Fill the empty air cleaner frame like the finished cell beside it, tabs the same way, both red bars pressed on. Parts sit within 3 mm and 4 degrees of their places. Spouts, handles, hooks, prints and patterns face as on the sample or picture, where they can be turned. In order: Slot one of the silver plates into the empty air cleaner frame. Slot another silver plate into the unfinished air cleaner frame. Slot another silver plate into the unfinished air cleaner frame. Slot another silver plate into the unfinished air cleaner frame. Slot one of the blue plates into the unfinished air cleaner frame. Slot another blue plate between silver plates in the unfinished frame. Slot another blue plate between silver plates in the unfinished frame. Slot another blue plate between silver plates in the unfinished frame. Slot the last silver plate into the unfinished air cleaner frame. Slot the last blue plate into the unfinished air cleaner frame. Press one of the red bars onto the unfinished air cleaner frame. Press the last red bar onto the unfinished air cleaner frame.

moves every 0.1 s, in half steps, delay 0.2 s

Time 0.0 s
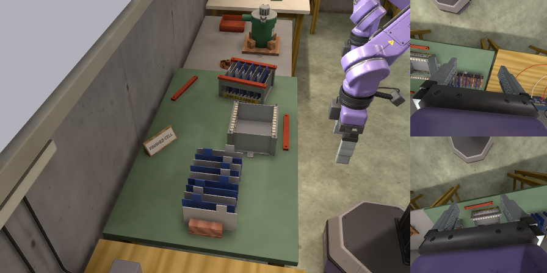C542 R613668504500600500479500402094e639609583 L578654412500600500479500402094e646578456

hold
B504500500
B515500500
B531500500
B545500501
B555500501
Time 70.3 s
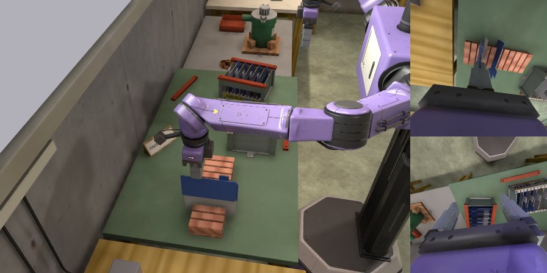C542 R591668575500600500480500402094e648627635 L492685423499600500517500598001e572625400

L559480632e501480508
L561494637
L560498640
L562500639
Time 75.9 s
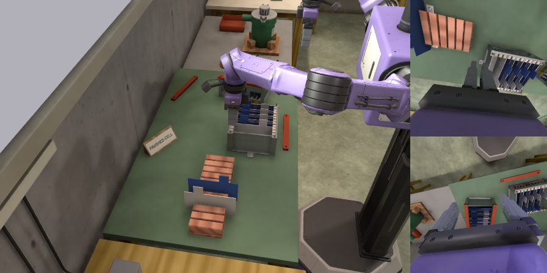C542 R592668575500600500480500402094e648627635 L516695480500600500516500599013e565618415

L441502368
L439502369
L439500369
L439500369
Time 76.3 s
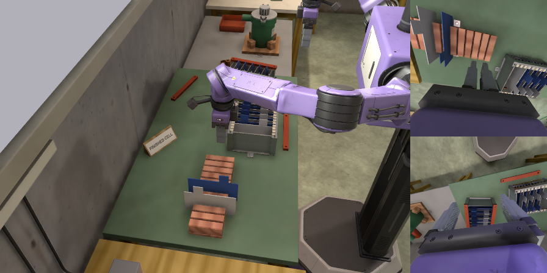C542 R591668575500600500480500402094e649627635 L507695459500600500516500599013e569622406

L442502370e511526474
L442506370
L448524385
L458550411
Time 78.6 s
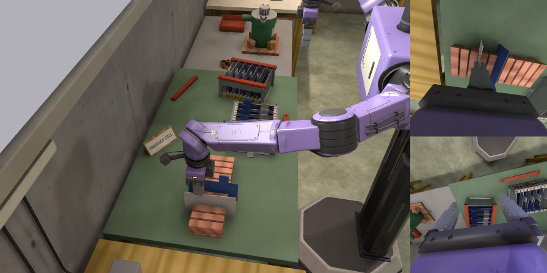C542 R591668575500600500480500402094e648627635 L491713426500600500517500599001e568634402

L500412500e512472491
L501382502e515464490
L503366503
L516370518502490499500
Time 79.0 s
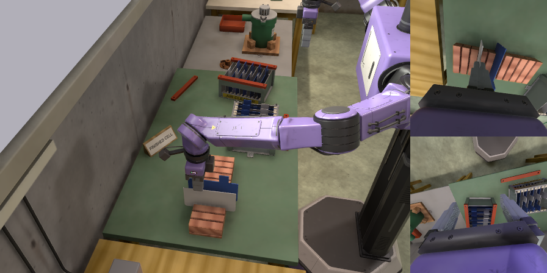C542 R591668575500600500480500402094e648627635 L491704426500600500517500599001e570630401

L531384541502472499500
L553412567499442498500
L568446589499410498500
L576474599499386498500e522452500
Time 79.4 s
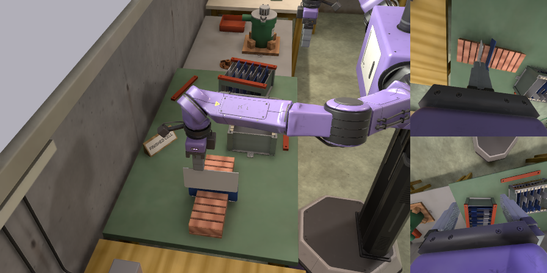C542 R591668575500600500480500402094e648627635 L494684430499600501509499600001e573622400

L577492603501372497500e517454506
L576498599501368497500e514452514
L572500594501366497500e511446523
L570500590501366497500e511442532
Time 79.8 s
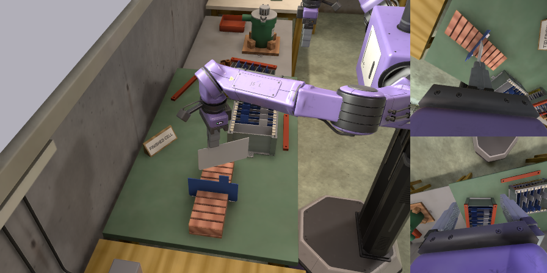C542 R592668575500600500480500402094e648627635 L505679445499600500450499587001e576614400

L570500589501366497500e510438541
L570500589499366498500e511434549
L567500587499366498500
L567500587499366498500
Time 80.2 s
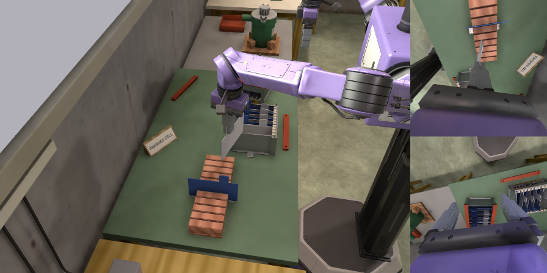C542 R591668575500600500480500402094e648627635 L517679460499600500405499530001e578605406

L567500587502368499500
L570500590502368499500e526428587
L572498594502368499500e531430595
L576502599502368499500e534436607
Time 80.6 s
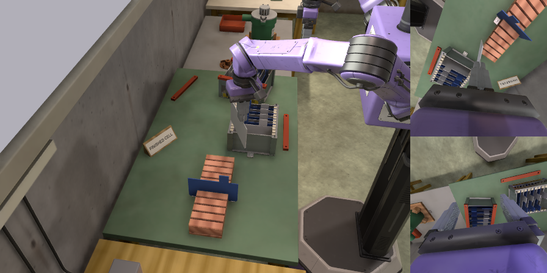C542 R591668575500600500480500402094e648627635 L527679474499600500409499458001e581592418

L577508603502372499500
L571526592502392499500
L554548571501428497500
L534560547502462499500
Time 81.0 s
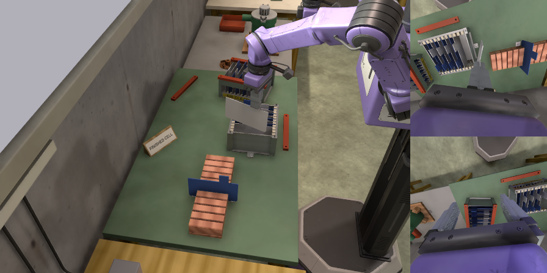C542 R591668575500600500480500402094e648627635 L540680490499600500460500408001e587582436

L518558523
L507544508
L503528501500500500500
hold
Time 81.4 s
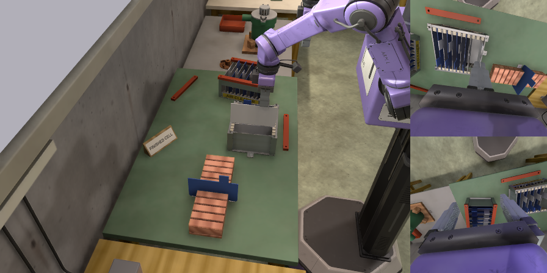C542 R591668575500600500480500402094e648627635 L545689498500600500483500401001e586583445

L501506502500500500500
hold
hold
hold
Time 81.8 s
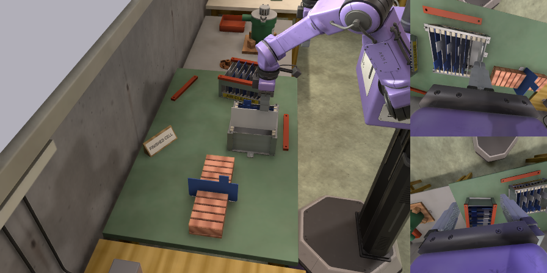C542 R592668575500600500480500402094e648627635 L546691498500600500483500401001e586583446

hold
hold
L502512499
L502528499
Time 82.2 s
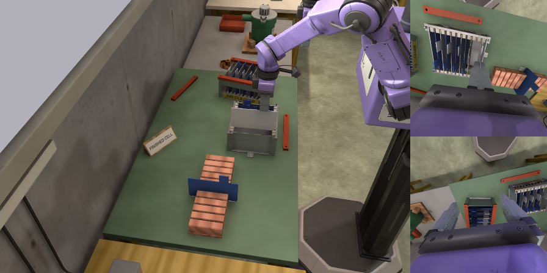C542 R591668575500600500480500402094e648627635 L545691498500600500483500401001e586583446

L501550497
L499568498e468528523
L500586500e461536531
L500594500e458542536
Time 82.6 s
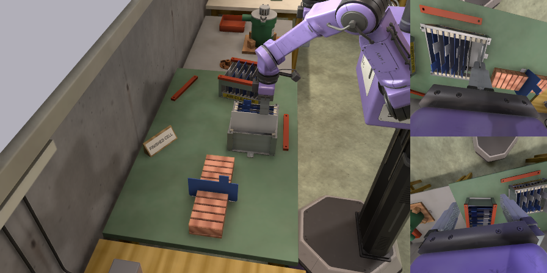C542 R592668575500600500480500402094e648627635 L546698497500600500483500401001e583585449

L500582500
L500564500
L500540500
L500524500
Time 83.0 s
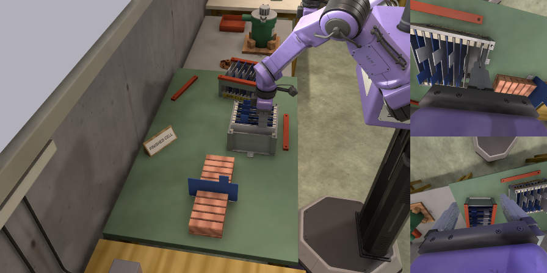C542 R591668575500600500480500402094e648627635 L545712498500600500483500401001e577592454

L500512500
hold
hold
L500500500500500500512
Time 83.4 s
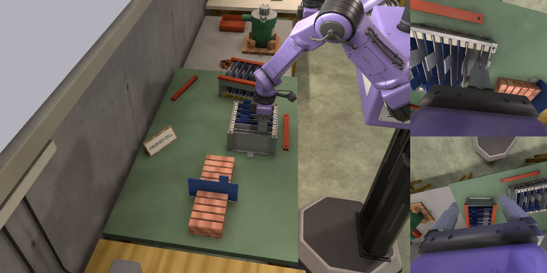C542 R592668575500600500480500402094e648627635 L545715498500600500483500401001e576593456

hold
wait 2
L502498499
L502484499
L500464500
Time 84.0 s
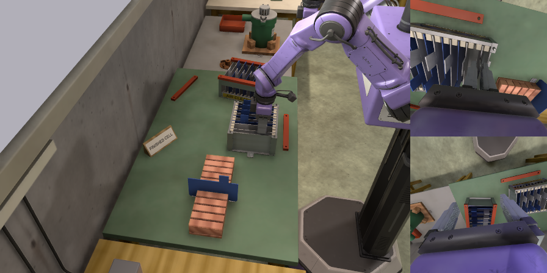C542 R592668575500600500480500402094e648627635 L545715498500600500483500401013e576593456

L499430496
L494404490
L482400466
L465416439e526474419
